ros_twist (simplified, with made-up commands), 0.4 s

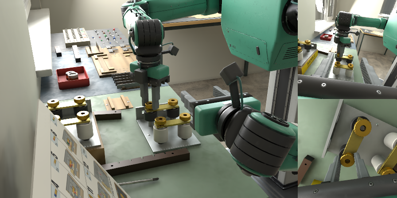R 564 138 81, 0 1 -100, -45 89 1, 30. L 569 437 230, -10 -99 -5, -100 10 1, 58. Base. Camera 879 964 504, -32 -85 -42, -93 37 -3

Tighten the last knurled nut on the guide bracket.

right_twist: {linear: {x: 0.000, y: 0.000, z: 0.000}, angular: {x: 0.01, y: 0.02, z: -2.17}}
right_gripper: {position: 0.000}
left_twist: {linear: {x: 0.000, y: 0.000, z: 0.000}, angular: {x: 0.00, y: 0.00, z: 0.00}}
left_gripper: {position: 0.058}
cmd_vel: {linear: {x: 0.000, y: 0.000}, angular: {z: 0.000}}
